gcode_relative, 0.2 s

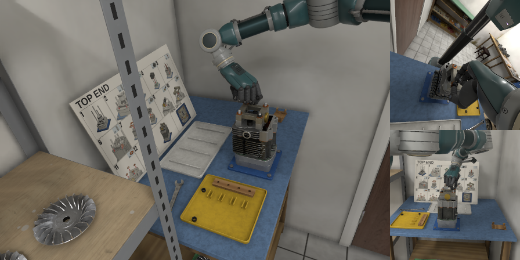R 532 -246 1000, -6 2 -100, -95 31 6, 7, tips 17 31 106, 18 63 108, 6 44 74, -10 40 66, -21 39 59. Base. Camera 307 493 1443, 41 -72 -57, -90 -43 -10

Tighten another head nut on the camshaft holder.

G91 G1 X-0.5 Y-0.1 Z1.4 A0.2 B-0.2 C11.1 S6.6
